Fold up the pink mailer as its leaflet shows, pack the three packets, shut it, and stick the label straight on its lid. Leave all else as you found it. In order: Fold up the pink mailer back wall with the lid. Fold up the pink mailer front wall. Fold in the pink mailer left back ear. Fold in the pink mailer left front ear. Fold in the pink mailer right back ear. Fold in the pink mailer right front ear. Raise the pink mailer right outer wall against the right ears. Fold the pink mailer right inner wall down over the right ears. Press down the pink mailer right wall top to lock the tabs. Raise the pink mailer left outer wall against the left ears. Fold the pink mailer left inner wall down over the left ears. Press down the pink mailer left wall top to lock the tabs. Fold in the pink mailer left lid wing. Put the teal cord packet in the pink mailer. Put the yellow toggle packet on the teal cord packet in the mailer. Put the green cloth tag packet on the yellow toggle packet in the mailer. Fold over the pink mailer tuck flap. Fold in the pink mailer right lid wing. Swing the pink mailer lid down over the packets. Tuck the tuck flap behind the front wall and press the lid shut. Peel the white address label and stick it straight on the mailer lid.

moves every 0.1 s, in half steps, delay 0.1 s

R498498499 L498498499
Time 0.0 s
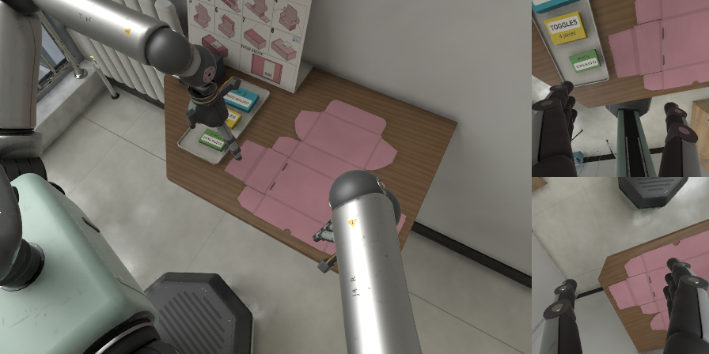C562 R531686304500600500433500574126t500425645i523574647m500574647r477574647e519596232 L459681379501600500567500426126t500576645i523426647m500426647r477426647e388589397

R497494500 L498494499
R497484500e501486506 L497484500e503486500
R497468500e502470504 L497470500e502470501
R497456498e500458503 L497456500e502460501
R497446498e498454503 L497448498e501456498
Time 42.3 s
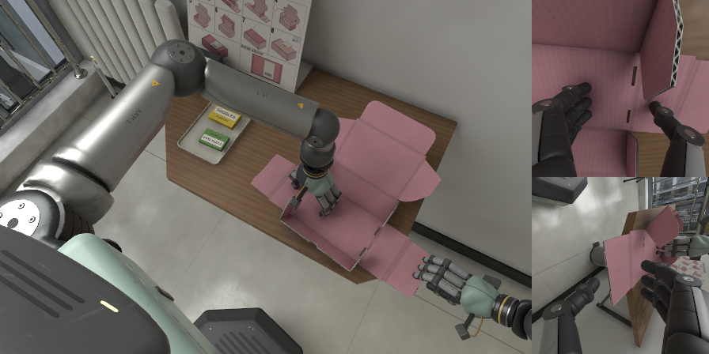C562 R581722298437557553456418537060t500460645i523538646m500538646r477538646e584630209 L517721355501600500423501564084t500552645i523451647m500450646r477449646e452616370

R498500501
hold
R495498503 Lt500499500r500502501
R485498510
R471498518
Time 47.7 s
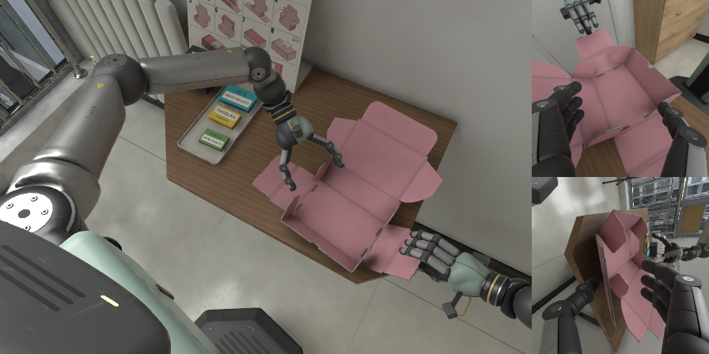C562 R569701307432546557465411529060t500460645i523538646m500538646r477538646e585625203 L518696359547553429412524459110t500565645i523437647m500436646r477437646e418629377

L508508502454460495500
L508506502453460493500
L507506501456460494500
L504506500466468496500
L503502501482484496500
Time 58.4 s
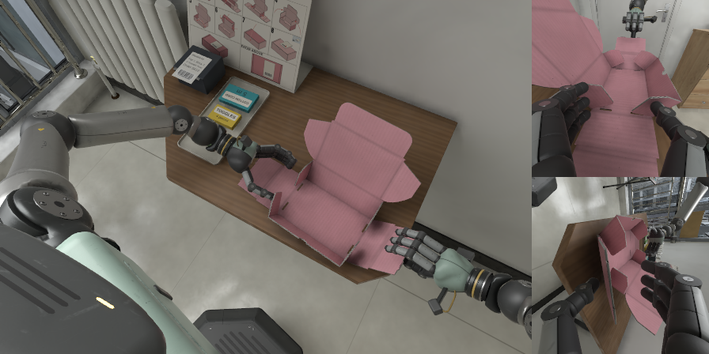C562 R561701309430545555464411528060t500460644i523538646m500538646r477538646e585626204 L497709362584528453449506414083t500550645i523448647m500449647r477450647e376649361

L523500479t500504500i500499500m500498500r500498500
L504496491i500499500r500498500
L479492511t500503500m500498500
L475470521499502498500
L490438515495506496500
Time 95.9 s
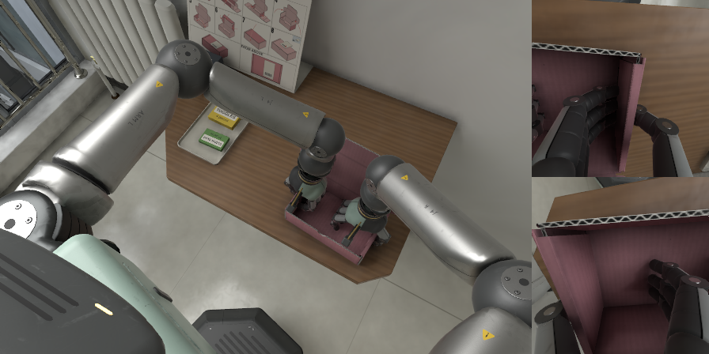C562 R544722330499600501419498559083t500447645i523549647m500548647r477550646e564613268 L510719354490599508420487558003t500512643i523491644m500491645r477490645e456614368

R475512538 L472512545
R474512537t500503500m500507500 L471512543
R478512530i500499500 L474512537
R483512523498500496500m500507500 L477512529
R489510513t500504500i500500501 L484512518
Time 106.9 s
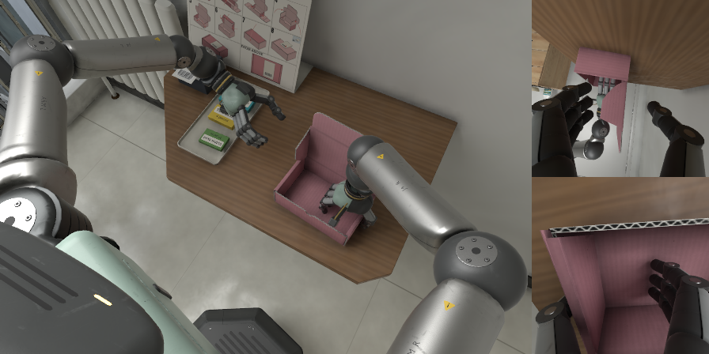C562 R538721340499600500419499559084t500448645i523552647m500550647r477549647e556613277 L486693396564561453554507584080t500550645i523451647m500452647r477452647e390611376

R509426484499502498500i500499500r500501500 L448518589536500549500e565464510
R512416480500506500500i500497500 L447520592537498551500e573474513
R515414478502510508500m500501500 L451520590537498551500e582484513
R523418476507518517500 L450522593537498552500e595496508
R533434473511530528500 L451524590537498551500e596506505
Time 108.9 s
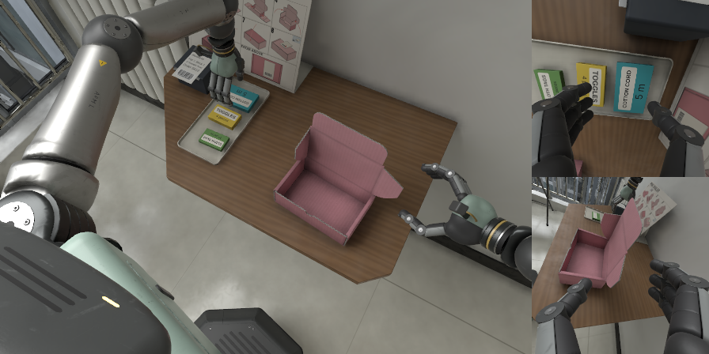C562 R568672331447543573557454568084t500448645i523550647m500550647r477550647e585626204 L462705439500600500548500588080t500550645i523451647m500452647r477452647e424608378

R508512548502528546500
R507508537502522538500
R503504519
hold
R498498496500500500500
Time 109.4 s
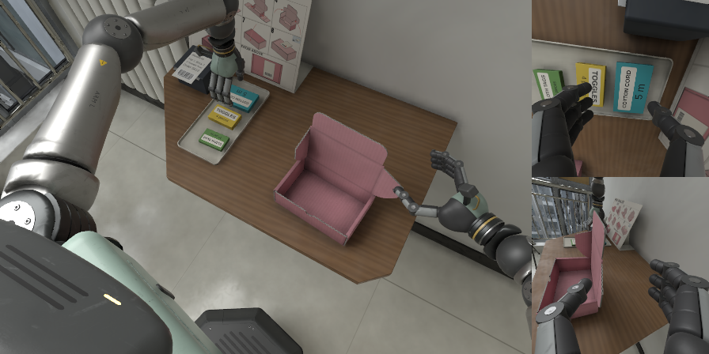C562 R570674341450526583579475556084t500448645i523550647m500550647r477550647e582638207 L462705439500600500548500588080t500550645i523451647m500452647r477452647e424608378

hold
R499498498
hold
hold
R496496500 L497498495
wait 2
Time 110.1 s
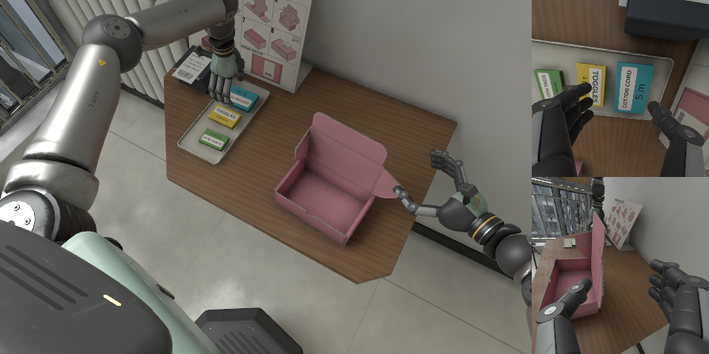C562 R569674342450526583579475556084t500448645i523550647m500550647r477550647e582638207 L462705439500600500548500588080t500550645i523451647m500452647r477452647e424608378

hold
B502500500
L498498496 B507500500
B511500500
B510500500
hold
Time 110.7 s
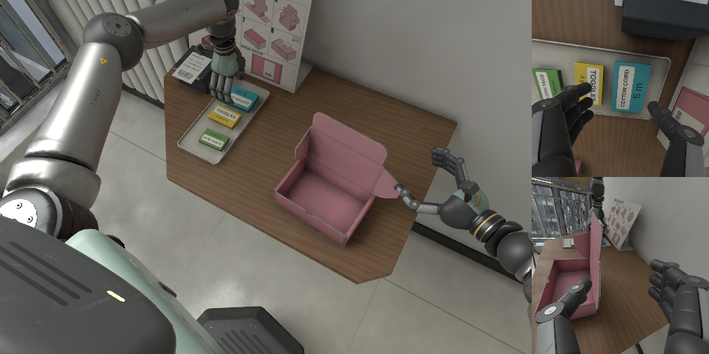C562 R571673343450526583579475556084t500448645i523550647m500550647r477550647e584638209 L463705440500600500548500588080t500550645i523451647m500452647r477452647e425608380

hold
hold
hold
hold
hold
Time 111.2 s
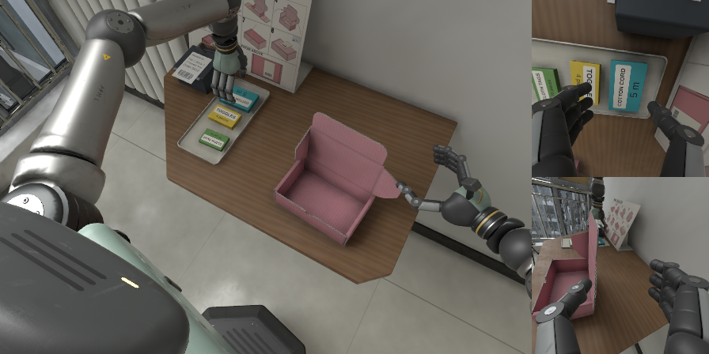C562 R571673344450526583579475556084t500448645i523550647m500550647r477550647e585638210 L464705441500600500548500588080t500550645i523451647m500452647r477452647e426608381

hold
hold
hold
hold
L504518503500502500500
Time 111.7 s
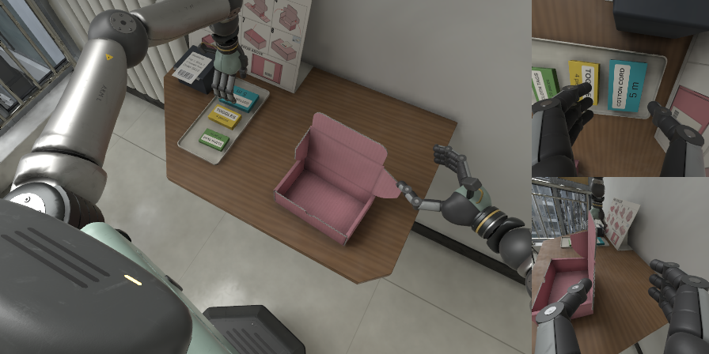C562 R572673344450526583579475556084t500448645i523550647m500550647r477550647e585638210 L464705441500600500548500588080t500550645i523451647m500452647r477452647e426608381

L508540511500504500500
L508552511
L507552510500502500500
L502546504
L499536498
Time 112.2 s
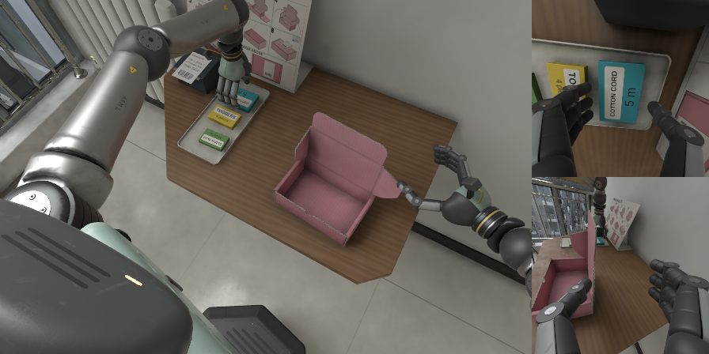C562 R572674344450526583579475556084t500448645i523550647m500550647r477550647e585638210 L466716444500600499550501587080t500550645i523451647m500452647r477452647e435618379

L497518495502500499500
hold
L497500495
hold
Lt500498500i500502500m500502500r500502500
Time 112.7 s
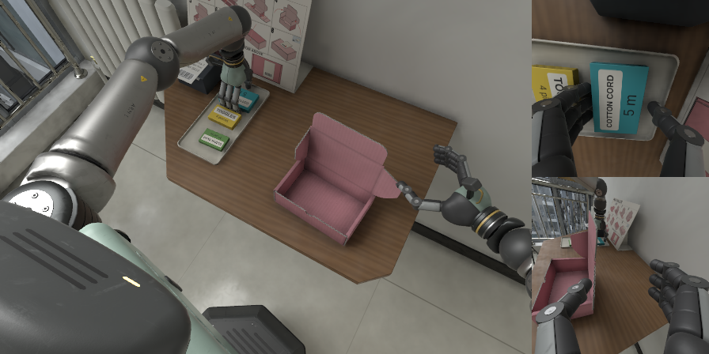C562 R572673344450526583579475556084t500448645i523550647m500550647r477550647e585638210 L466721444500600500550500587080t500550645i523451647m500452647r477452647e437621379

L498498496t500495500i500505500m500505500r500505500
L498496496
Li500505500m500505500r500505500
Li500505500m500505500r500505500
Lt500498500i500505500m500505500r500505500
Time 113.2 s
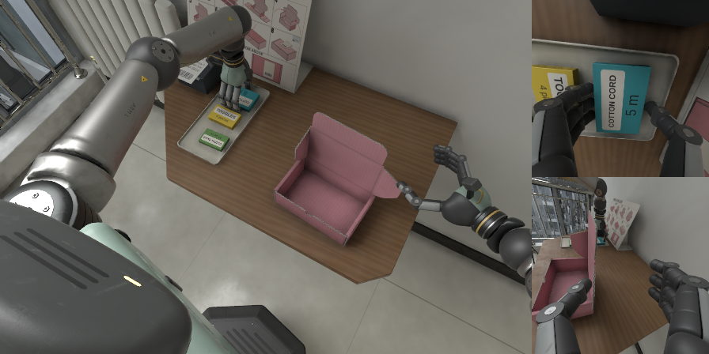C562 R572674344450526583579475556084t500448645i523550647m500550647r477550647e585638210 L466720444500600500550500587071t500546645i523456647m500457647r477456647e437621379

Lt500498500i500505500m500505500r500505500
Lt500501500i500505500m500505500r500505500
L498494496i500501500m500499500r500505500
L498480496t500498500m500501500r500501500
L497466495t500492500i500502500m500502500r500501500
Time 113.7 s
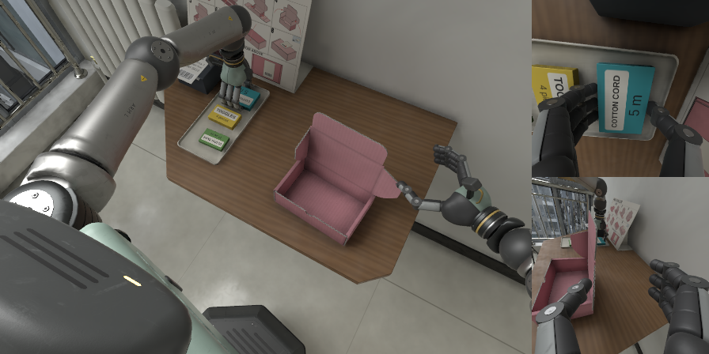C562 R572674344450526583579475556084t500448645i523550647m500550647r477550647e585638210 L466720444500600500550500587068t500547645i523461647m500461647r477462647e437621379

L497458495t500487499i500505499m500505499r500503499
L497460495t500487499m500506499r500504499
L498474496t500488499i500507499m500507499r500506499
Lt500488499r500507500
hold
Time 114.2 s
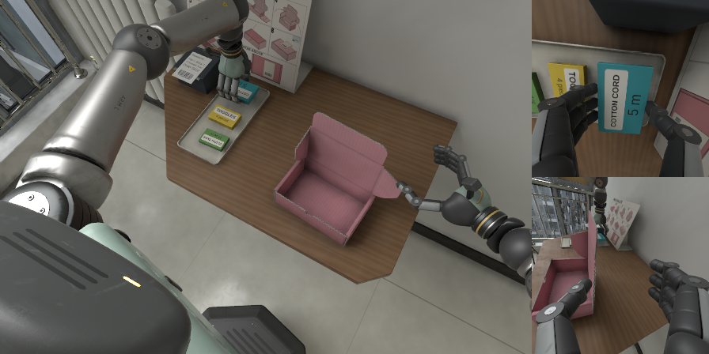C562 R572673344450526583579475556084t500448645i523550647m500550647r477550647e585638210 L466712445500600500550500587065t500544645i523461646m500461646r477461646e434615380

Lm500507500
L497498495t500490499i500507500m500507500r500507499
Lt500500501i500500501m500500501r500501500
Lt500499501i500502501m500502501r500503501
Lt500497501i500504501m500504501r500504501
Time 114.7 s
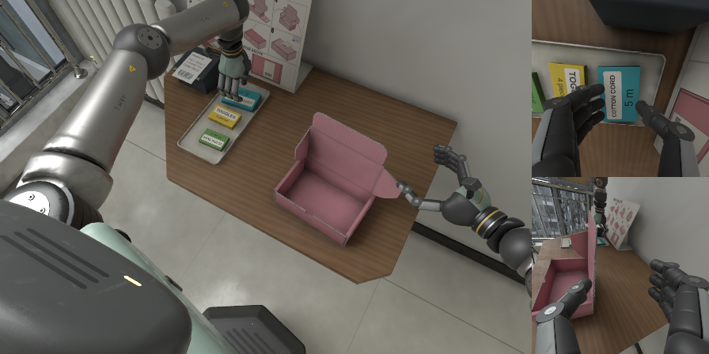C562 R572674344450526583579475556084t500448645i523550647m500550647r477550647e585638210 L466712444500600500550500587045t500532644i523469646m500469646r477470646e434615380

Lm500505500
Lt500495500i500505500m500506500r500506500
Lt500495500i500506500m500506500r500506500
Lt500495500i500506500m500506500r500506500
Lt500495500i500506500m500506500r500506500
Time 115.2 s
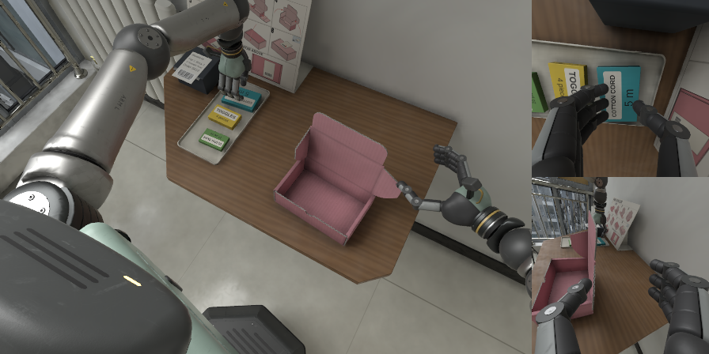C562 R572674344450526583579475556084t500448645i523550647m500550647r477550647e585638210 L466712444500600500550500587032t500527645i523475647m500476647r477477647e434615380

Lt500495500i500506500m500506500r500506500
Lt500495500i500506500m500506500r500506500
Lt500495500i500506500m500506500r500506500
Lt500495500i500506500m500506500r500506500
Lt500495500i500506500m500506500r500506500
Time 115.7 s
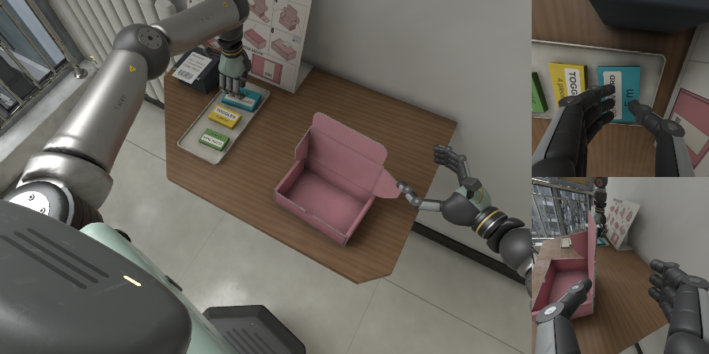C562 R572674344450526583579475556084t500448645i523550647m500550647r477550647e585638210 L466712444500600500550500587017t500520645i523484647m500485647r477485647e434615380

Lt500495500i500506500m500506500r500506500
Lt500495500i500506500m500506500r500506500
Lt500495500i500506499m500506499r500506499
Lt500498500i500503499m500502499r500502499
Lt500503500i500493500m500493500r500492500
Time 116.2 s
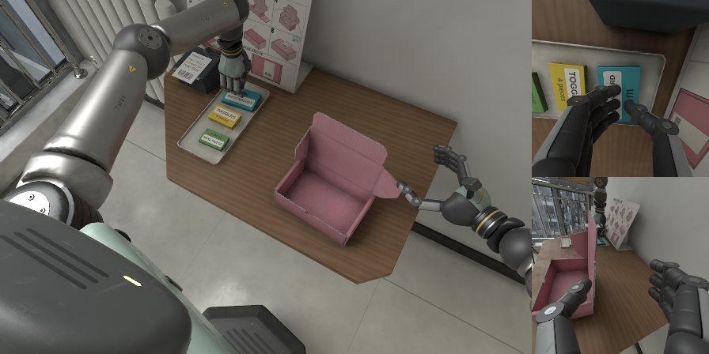C562 R572674344450526583579475556084t500448645i523550647m500550647r477550647e585638210 L466712444500600500550500587002t500513645i523492647m500493647r477494647e434615380

L499496494t500507500i500489500m500488500r500488500
L499494494500498500500t500510500i500486500m500486500r500486500
L499494494t500512500i500487500m500487500r500487500
L499496494500498500500t500512500i500488500m500487500r500487500
L499496494t500513500i500488500m500488500r500488500
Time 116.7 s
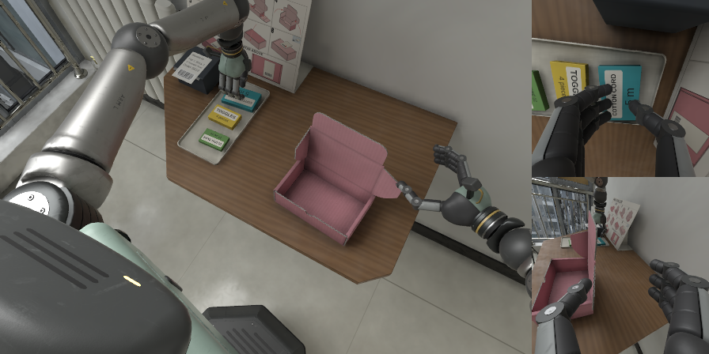C562 R572674344450526583579475556084t500448645i523550647m500550647r477550647e585638210 L466711444500600500549500587027t500523645i523478646m500478646r477478646e434614380

L499496494500498500500t500513500i500488500m500488500r500488500
L499494494t500513500i500488500m500488500r500488500
Lt500513500i500488500m500488500r500488500
L499494494500498500500t500513500i500488500m500488500r500488500
Lt500511500i500489500m500489500r500489500
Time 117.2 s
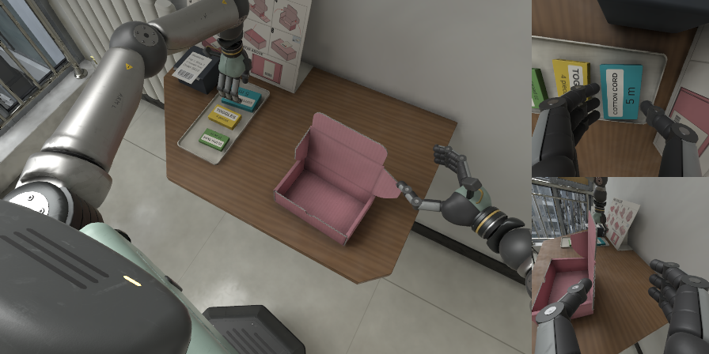C562 R572674344450526583579475556084t500448645i523550647m500550647r477550647e585638210 L466711443500600500548500588063t500541645i523460647m500460647r477460647e433614380

L499496494m500493500
L498496492502498499500
L497494495
L497494495500498500500
hold
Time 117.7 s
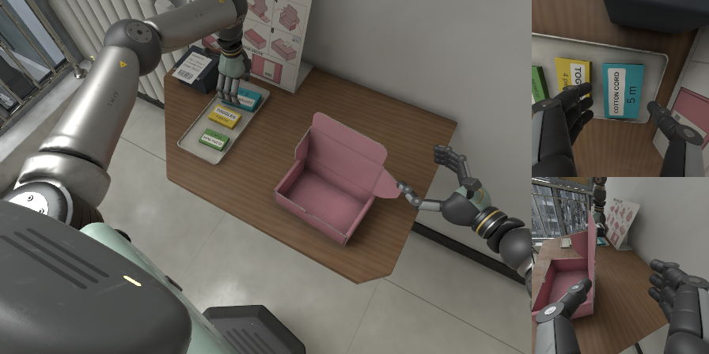C562 R572673344450526583579475556084t500448645i523550647m500550647r477550647e585638210 L466710443500600500546500589080t500549645i523452647m500452647r477452647e431613380

L499496494
hold
hold
L498498496
hold
L504510500500498500500
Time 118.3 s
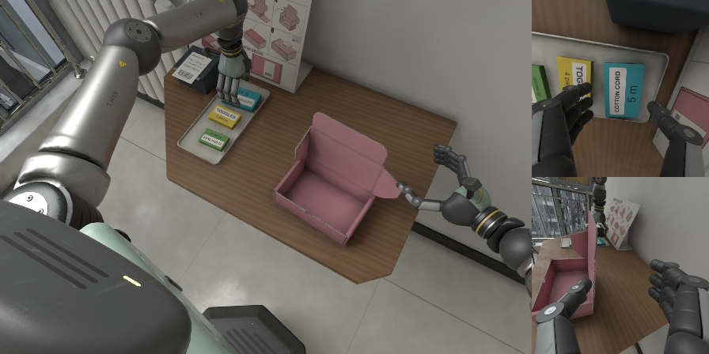C562 R572674344450526583579475556084t500448645i523550647m500550647r477550647e585638210 L466709443500600500546500589080t500549645i523452647m500452647r477452647e431612380

L509528504500494500500
L509542504
L505544502
L499536498502498499500
L498528496
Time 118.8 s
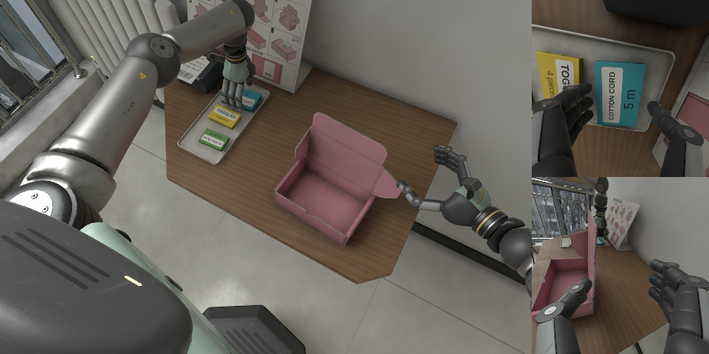C562 R572674344450526583579475556084t500448645i523550647m500550647r477550647e585638210 L468718444500600500544500590080t500549645i523452647m500452647r477452647e439620378

L495516496
hold
hold
hold
Lt500499499i500501500m500500501r500501500
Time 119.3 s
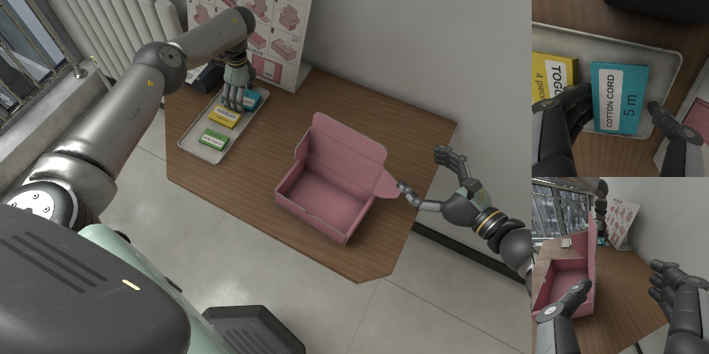C562 R572674344450526583579475556084t500448645i523550647m500550647r477550647e585638210 L468721444500600500543500590079t500550645i523452646m500453646r477452646e440623377

L498506496t500495500i500504500m500504500r500504500
L498504496t500494500i500505500m500505500r500505500
Li500505500m500505500r500506500
Li500505500m500505500
Li500505500m500505500r500506500
L499504498500500500500i500505500m500506500
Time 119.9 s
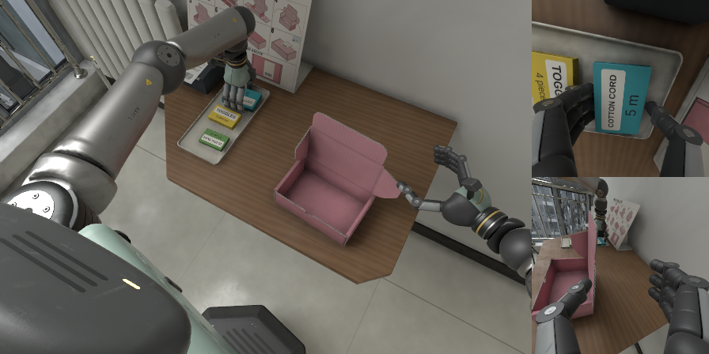C562 R572674344450526583579475556084t500448645i523550647m500550647r477550647e585638210 L468721444500600500543500590073t500546645i523456646m500455646r477456646e440623378

Lt500495500i500505500r500505500
L498502496t500495500i500505500m500505500r500505500
L497490495t500501500i500500501m500500501
L497476495t500496500i500502500m500502500r500502500
L496458497t500491499i500503500m500503500r500502500
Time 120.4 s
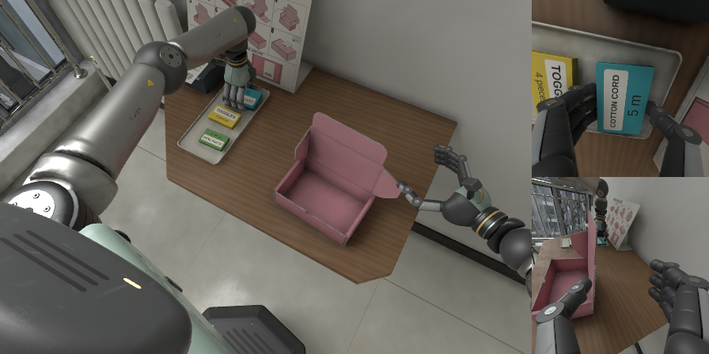C562 R572674344450526583579475556084t500448645i523550647m500550647r477550647e585638210 L469720444500600500543500590067t500545645i523460646m500460646r477460646e440623378

L497452495t500486499i500506499m500506499r500504500
L499466494t500488499
Lt500488499i500507500m500507500r500507500
hold
hold
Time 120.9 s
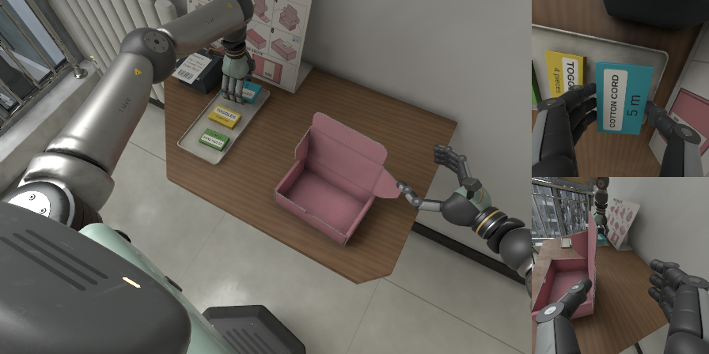C562 R572673344450526583579475556084t500448645i523550647m500550647r477550647e585638210 L469712444500600500543500590065t500543645i523460646m500460646r477460646e437617379

L500494470500490500500
L505488438500478500500
L510480413500468500500
L515476394500460500500
L520476382500456500500
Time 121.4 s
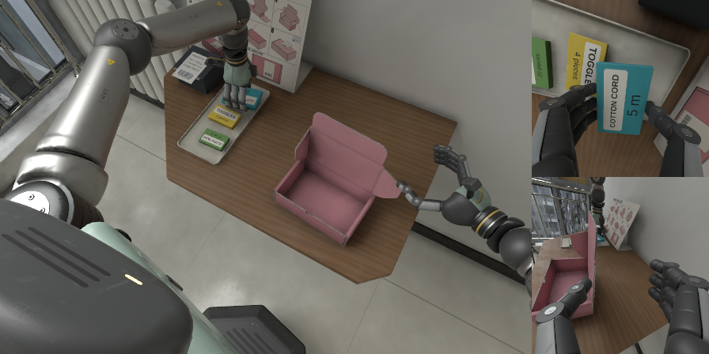C562 R572673344450526583579475556084t500448645i523550647m500550647r477550647e585638210 L470711434500600500530500596065t500543645i523460647m500460647r477460647e423612381

L521476379500454500500e453480501
L518478379500454500500e471476497
L518478379497454499500e483478498
L518478379497454499500e496476497
L520476378498452501500e511474499
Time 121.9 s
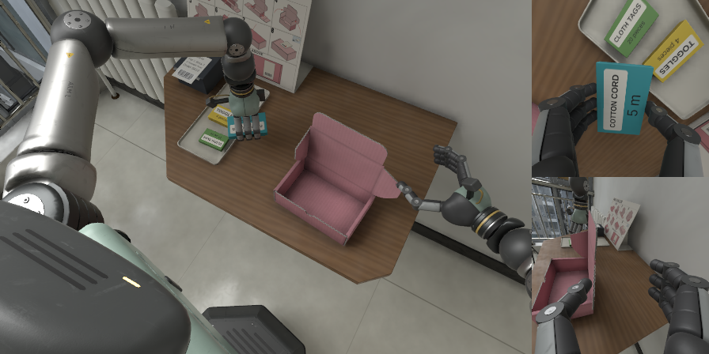C562 R572674344450526583579475556084t500448645i523550647m500550647r477550647e585638210 L475705402500600501487499599065t500543645i523460647m500460647r477460647e409607381

L518478379498452501500e518476499
L520478378498452501500e530480500
L528482385498454501500e549472498
L544484392498456501500e573476497
L563490411498462501500e592492493
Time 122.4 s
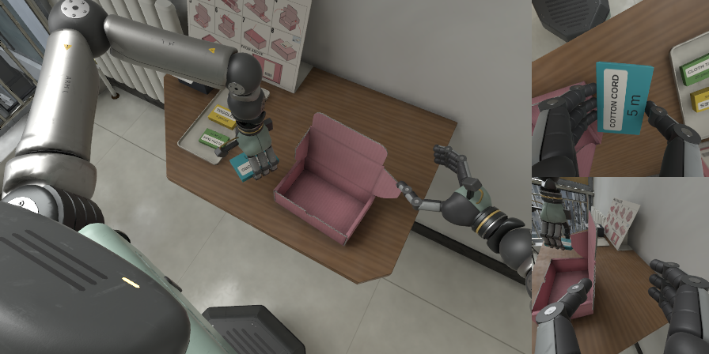C562 R572674344450526583579475556084t500448645i523550647m500550647r477550647e585638210 L482699370500600501446499584065t500543645i523460647m500460647r477460647e415600381

L581498422498466501500e603504490
L590500435499468498500e608492478
L591500446499472498500e608482469
L588502469500482500500e593494470
L588504491500490500500e583504469
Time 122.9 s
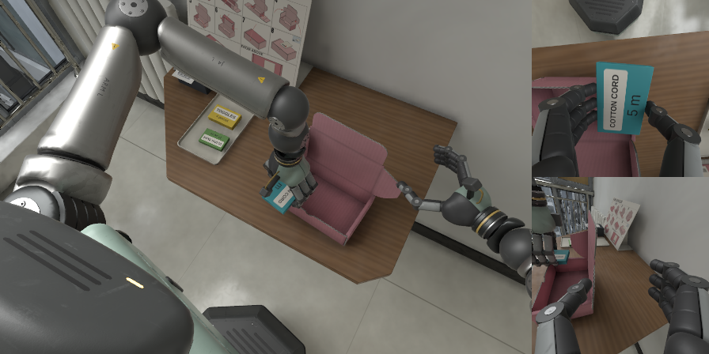C562 R572673344450526583579475556084t500448645i523550647m500550647r477550647e585638210 L506699349499600500422499562065t500543645i523460647m500460647r477460647e447597374

L584508509
L578512514
L551538511
L523566506501500497500
L505580504
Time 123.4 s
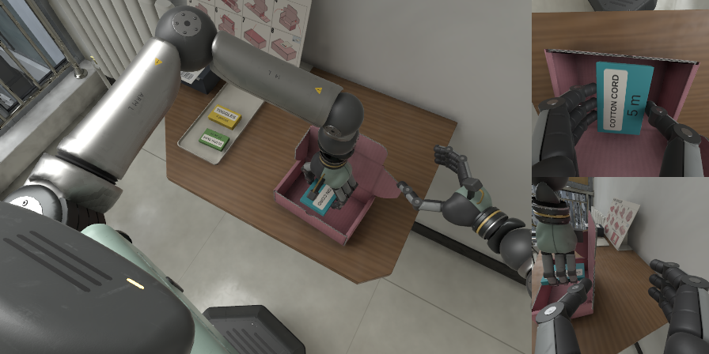C562 R572674344450526583579475556084t500448645i523550647m500550647r477550647e585638210 L525703351499600500420499560065t500543645i523460647m500460647r477460647e461600368

L500578504
L502558508
L504534512
L504512507
hold
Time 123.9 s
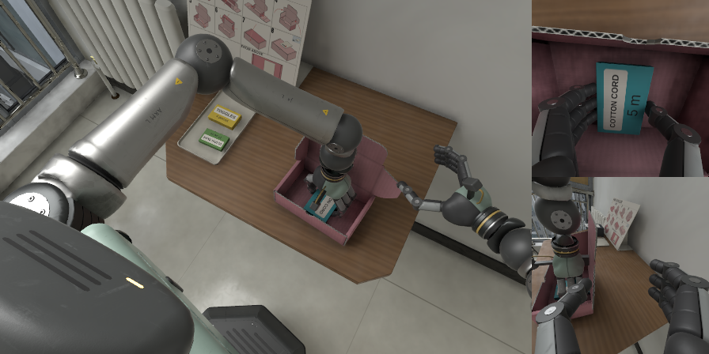C562 R572674344450526583579475556084t500448645i523550647m500550647r477550647e585638210 L527721353500600500420500560064t500543645i523461647m500461647r477461647e464612367

hold
hold
Lt500493500i500503500m500503500r500503500
Lt500499500i500501500m500501500r500501500
Lt500501500i500499500m500499500r500499500
hold
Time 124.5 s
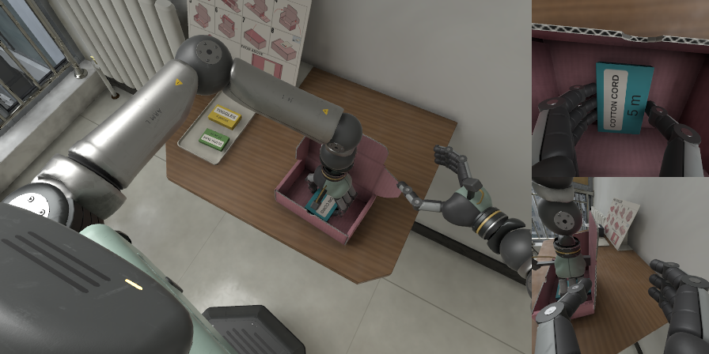C562 R572674344450526583579475556084t500448645i523550647m500550647r477550647e585638210 L528721353500600500420500560066t500544645i523460647m500460647r477460647e464612367

Lt500501500i500499500m500499500r500499500
Li500498500m500498500r500498500
Lt500504500i500495500m500495500r500495500
Lt500507500i500491500m500491500r500491500
Lt500506500i500490500m500490500r500490500
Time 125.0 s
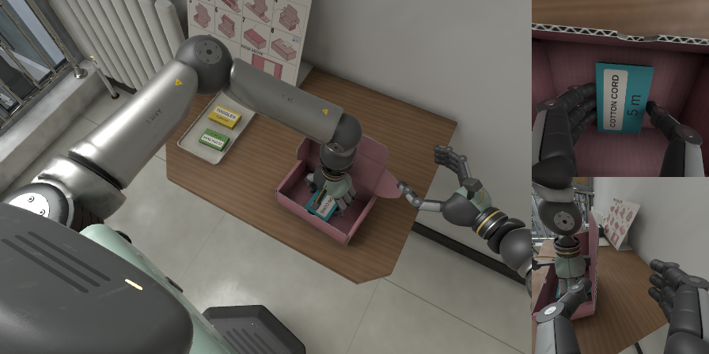C562 R572674344450526583579475556084t500448645i523550647m500550647r477550647e585638210 L527721353500600500420500560072t500547645i523457647m500457647r477457646e464612367

Lt500503500i500491500m500491500r500491500
Li500493500m500493500r500493500
Lr500496500
Lm500497500
L496498497i500499500m500499500r500499500
L496486497i500500499r500500499
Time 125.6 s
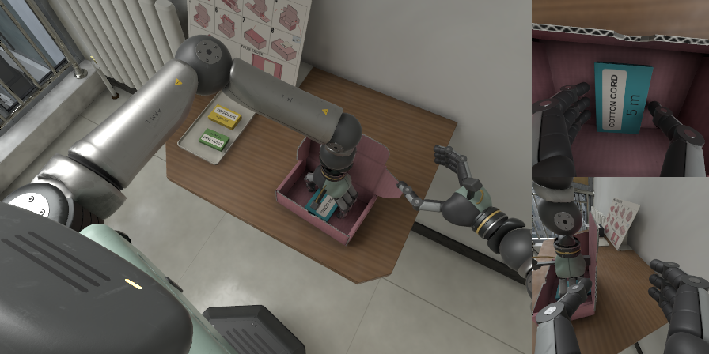C562 R572674344450526583579475556084t500448645i523550647m500550647r477550647e585638210 L527721353500600500420500560085t500550645i523448647m500448647r477448647e464612367

L496462497i500502500m500501500r500501500
L493436495i500503500m500503500r500503500
L484420488i500503500m500504500r500503500
L460422490r500503500
L423442501
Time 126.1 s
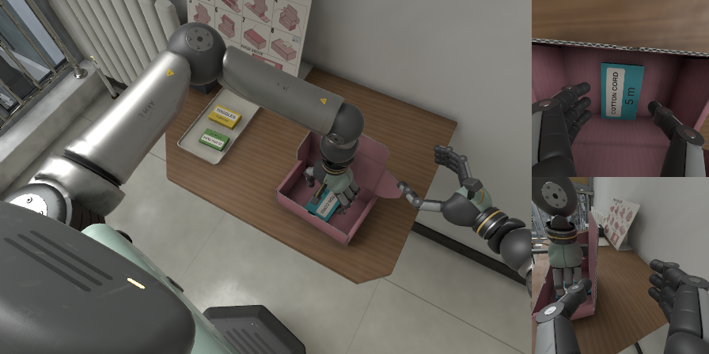C562 R572674344450526583579475556084t500448645i523550647m500550647r477550647e585638210 L526709352500600500420500560083t500550645i523450647m500450647r477450646e461605369

L393466512500502500500i500501500
L382482521500504500500e397480537
L378488532498512501500
L383490545498528501500t500499500
L395492562498540501500
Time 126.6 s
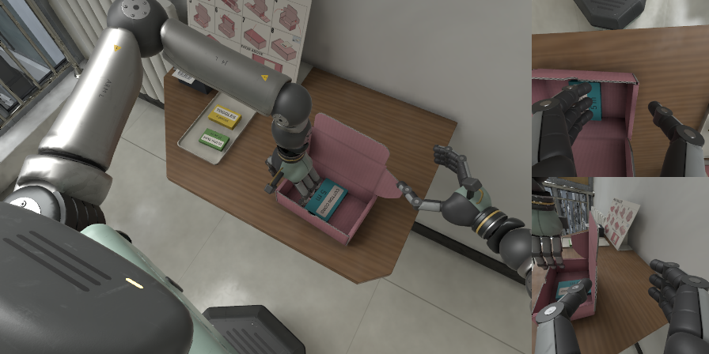C562 R572674344450526583579475556084t500448645i523550647m500550647r477550647e585638210 L500700356501600500423500564082t500551645i523451646m500451647r477451646e436598378

L407496575501550502500e400494509
L420502584501554502500e417496502
L437508593500558500500e437502498
L443510601500562500500e448506496
L448510601500562500500e466502496
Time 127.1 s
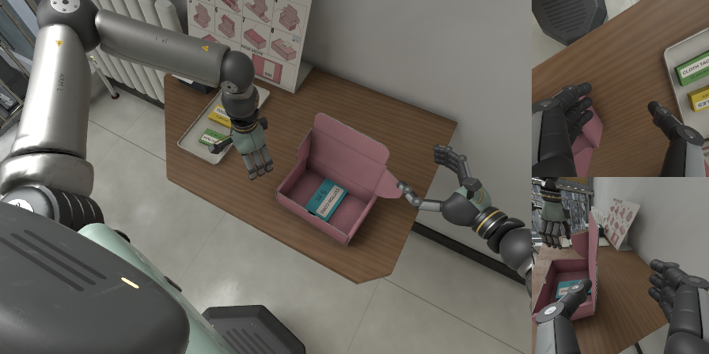C562 R572674344450526583579475556084t500448645i523550647m500550647r477550647e585638210 L475700380501600500465500594081t500550645i523451646m500451647r477451646e406598380

L450510600500562500500
L450510602500562500500e479518500
L449510603503562501500
L450512600502562499500
L455510593502558499500e506518503
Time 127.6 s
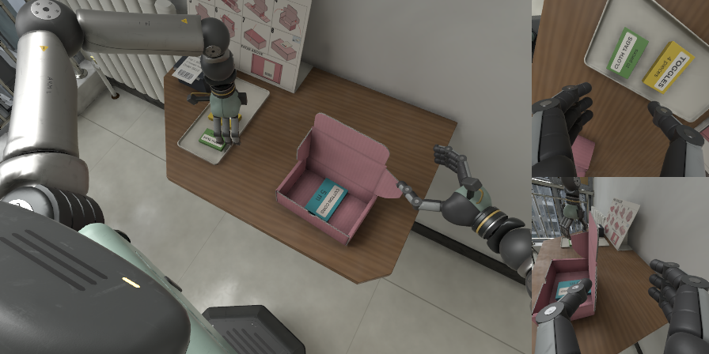C562 R572673344450526583579475556084t500448645i523550647m500550647r477550647e585638210 L461704408500600500521500598081t500550645i523451646m500451647r477451646e400601379

L461508576501548502500e509520504
L476504547501532502500e514514504
L491498521502516499500
hold
hold
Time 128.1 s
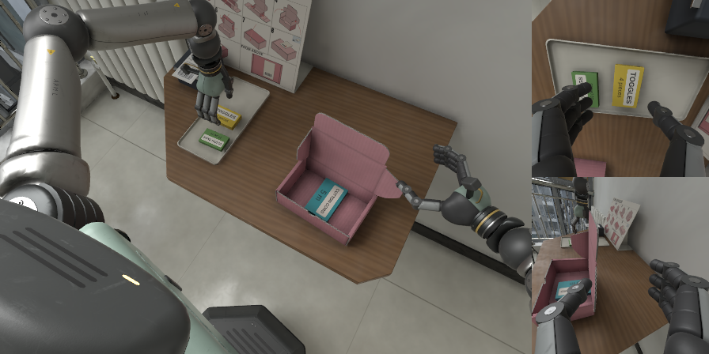C562 R572674344450526583579475556084t500448645i523550647m500550647r477550647e585638210 L454705423500600499550500587081t500550645i523451646m500451647r477451646e401604380

hold
L502516504t500498500i500504500m500503500r500504500
L505534509501502502500t500496500i500505500m500505500r500506500
L506548511501504502500t500496500i500505500m500505500e529536507
L507552510500504500500i500505500m500505500r500504500
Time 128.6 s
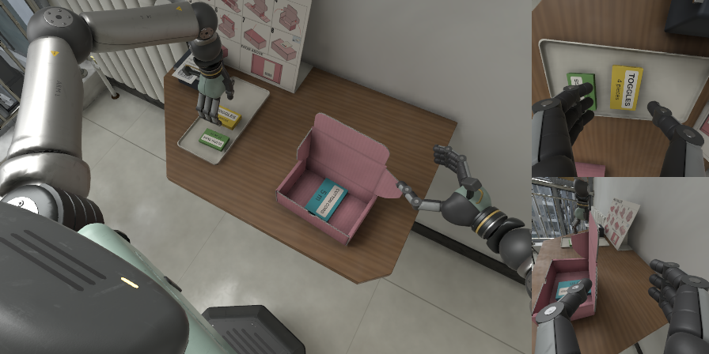C562 R572673344450526583579475556084t500448645i523550647m500550647r477550647e585638210 L454709424500600500550500586078t500549645i523454646m500453647r477454646e403605380

L502548504500504500500t500497500
L500534500
L499524498t500497500
L498520496t500499500i500502500m500502500r500502500
L501510497t500495500i500503500m500504500r500504500
